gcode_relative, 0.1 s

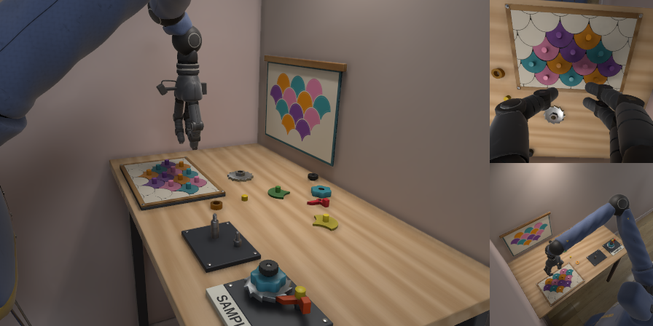R 628 90 119, 0 1 -100, 9 100 1, 46, tips 0 -35 177, 15 34 179, -15 33 178. Base. Camera 224 -878 395, 49 81 -32, 86 -51 2

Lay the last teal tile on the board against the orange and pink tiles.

G91 G1 X-2.5 Y0.3 Z21.1 A0.0 B0.0 C0.0 S55.0
